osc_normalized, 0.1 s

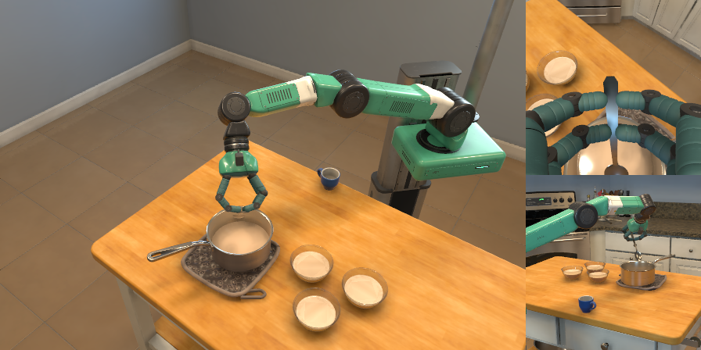R 365 -664 221, 70 -3 -71, -2 -100 2, 7, tips 18 -12 130, 18 10 129, -18 9 129, -18 -10 130. Camera 1124 -741 985, -75 13 -64, 16 99 0

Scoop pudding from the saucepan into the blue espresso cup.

[-0.002, 0.001, -0.044, 0.013, -0.010, 0.000, 1.00, 0.000, 0.000, 0.000, 0.000, 0.000, 0.000, 0.000, 0.000, 0.000, 0.000, 0.000, 0.000]
